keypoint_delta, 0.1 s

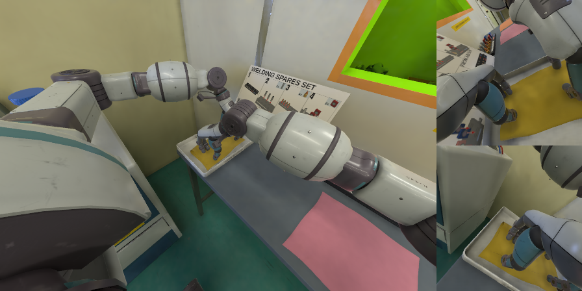R -35 461 419, -1 100 1, -72 -1 69, 42, tips 22 26 153, 30 89 155, 5 89 154. L 64 461 541, -2 100 2, -81 -3 58, 42, tips 21 -26 154, 30 -89 154, 6 -89 154. Base. Head 48 45. Camera 487, 0 71 71, 100 0 0

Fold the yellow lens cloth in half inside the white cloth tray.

R500503500503500497497499503t500499500i500500499m500500500 L500502500t500500500i500499500m500500500 B500500500
